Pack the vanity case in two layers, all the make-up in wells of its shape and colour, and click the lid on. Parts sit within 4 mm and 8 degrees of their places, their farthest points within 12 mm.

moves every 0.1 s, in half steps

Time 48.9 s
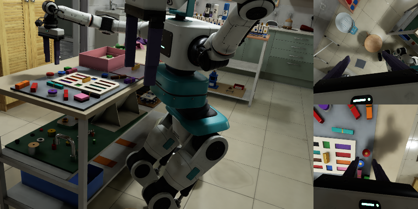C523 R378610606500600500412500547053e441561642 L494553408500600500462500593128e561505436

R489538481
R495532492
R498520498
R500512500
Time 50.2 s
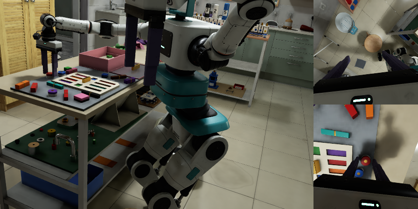C523 R376625604500600500412500547053e441566641 L494553408500600500462500593128e561505436

R500504500
hold
R500500500500500500482
hold
hold
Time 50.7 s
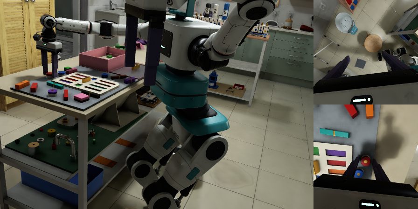C523 R376625604500600500412500547044e441567641 L494553408500600500462500593128e561505436

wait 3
R500500500500500500496
hold
hold
R500478500
R502452502
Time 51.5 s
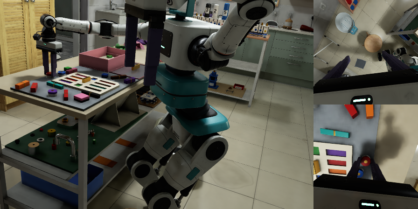C523 R376623604500600500412500547038e441566641 L494553408500600500462500593128e561505436

R507428509
R513416517
R524426532
R536446549
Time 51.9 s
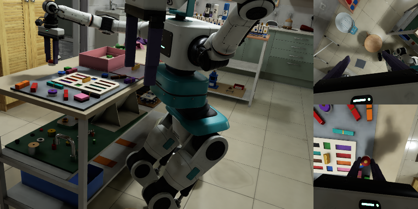C523 R379607608499600500412499547038e442560645 L494553408500600500462500593128e561505436

R547468566
R558484579
R563494585
R563496587
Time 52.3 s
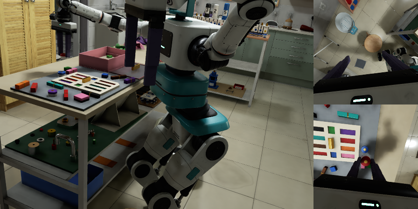C523 R391602624499600500412499547038e453559660 L494553408500600500462500593128e561505436

R565498587
R565498587
R565496587
R563496587
